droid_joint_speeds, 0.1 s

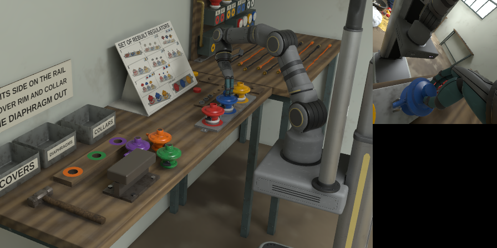R joints 33 31 6 75 16 106 -149, 406 -143 91, 0 0 -100, -53 85 0, 28, tips 13 18 104, 20 59 105, 6 59 105. Torso joints 405. Base. Camera -262 1677 850, 38 -82 -42, -90 -43 4

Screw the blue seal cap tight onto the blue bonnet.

[0.01, -0.02, -0.01, 0.03, 0.04, -0.04, 0.06, 0.85, 0.001, 0.014, -0.002, -0.002, -0.012, 0.000, -0.001, -0.017, -0.008, 0.000, 0.000, 0.000, 0.00]
